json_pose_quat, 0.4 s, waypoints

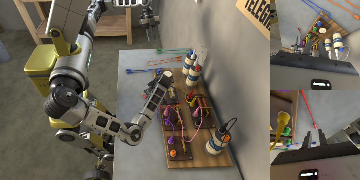R 384 64 72, -28 41 -87, -82 -57 0, 24. L 423 351 255, 17 -47 -87, 94 33 0, 24. Base. Camera 291 -582 845, 1 66 -75, 100 -4 -2
{"right": {"position": [0.384, 0.064, 0.072], "rotation": [0.120, -0.857, 0.447, 0.227], "gripper": 0.024}, "left": {"position": [0.423, 0.351, 0.255], "rotation": [0.213, 0.558, 0.788, -0.148], "gripper": 0.024}, "base": [0.000, 0.000, 0.000]}

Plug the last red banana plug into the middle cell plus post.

{"right": {"position": [0.366, 0.091, 0.015], "rotation": [0.118, -0.861, 0.440, 0.228]}, "left": {"position": [0.424, 0.351, 0.254], "rotation": [0.211, 0.560, 0.788, -0.147]}}
